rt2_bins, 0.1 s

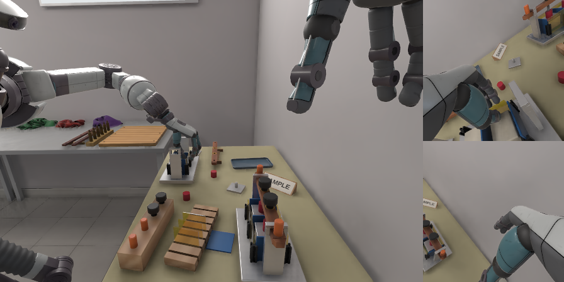R 680 -612 430, 0 0 -100, 100 0 0, 119, tips 21 -14 152, 30 130 154, 6 130 155. L 678 91 88, 4 -2 -100, -92 40 -5, 14, tips 21 -41 153, 34 -75 155, 9 -75 154. Base. Camera 446 -784 461, 35 88 -32, 93 -37 -2

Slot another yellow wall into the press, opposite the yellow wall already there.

0 128 128 128 128 128 128 0 128 128 128 128 128 128 128 128 128 128 128 134 128 128 128 225 128 128 128 128 128 128 128 128 128 128 128 128
